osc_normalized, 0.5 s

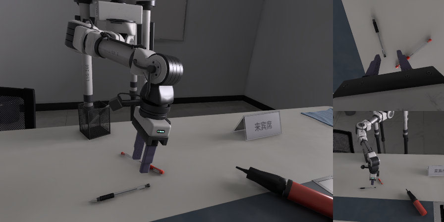R 882 -58 67, 1 -19 -98, -100 -8 1, 46. Camera 1308 -176 372, -86 35 -36, 35 93 8

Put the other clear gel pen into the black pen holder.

[0.105, 0.031, -0.169, -0.178, -0.015, 0.040, 0.16]
